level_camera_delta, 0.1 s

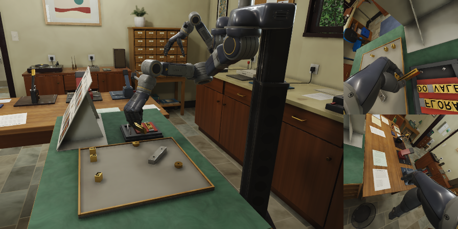R 20 135 1558, 0 100 0, -96 0 29, 96, tips 15 -12 123, 21 106 124, 4 106 125, -13 107 122, -28 104 102. L -137 366 952, 15 98 14, 72 -20 66, 0, tips 15 -36 124, 16 -58 125, 6 -45 63, -10 -43 56, -22 -42 51. Base. Camera 446, 1 32 95, 100 -2 0

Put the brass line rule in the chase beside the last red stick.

R500500500t500500500 L474507555502530497500t501486495i502513495m500500500r500501500l501501500 B500500500
